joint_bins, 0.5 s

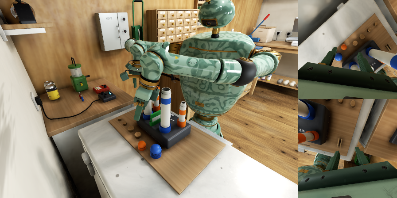R joints 116 70 -97 131 131 -108 76, 394 -281 161, 8 3 -100, 34 -94 0, 48. L joints 105 -1 -80 49 123 -101 19, 620 -49 198, 13 -27 -96, -89 -45 1, 64. Torso joints 284. Camera 940 298 516, -64 -59 -49, -67 74 -4

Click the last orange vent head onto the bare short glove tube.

128 128 128 128 128 128 128 111 85 128 140 113 99 157 36 149 128
